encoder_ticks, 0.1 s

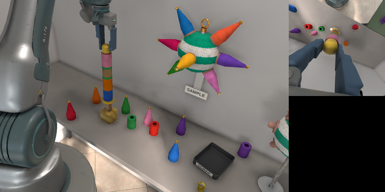R joints -25 30 86 0 64 19, 570 256 414, 1 0 -100, -12 99 0, 38. Torso joints 312. Base. Camera -108 -385 799, 70 43 -57, 56 -83 7
1758,2388,3023,2046,2774,2262,38,312,0,0,2048

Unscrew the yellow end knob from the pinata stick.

1757,2372,3050,2045,2760,1924,30,312,0,0,2048
